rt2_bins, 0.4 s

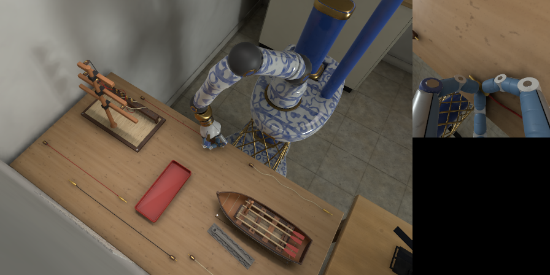R 344 -132 2, 2 44 -90, -1 -90 -44, 7, tips 0 -13 131, 10 4 131, -10 4 131. Base. Camera 883 90 1152, -42 -22 -88, -55 83 6

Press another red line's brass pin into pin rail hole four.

0 128 128 149 128 128 128 255 128 128 128 127 128 127 129 127 128 128 128 128
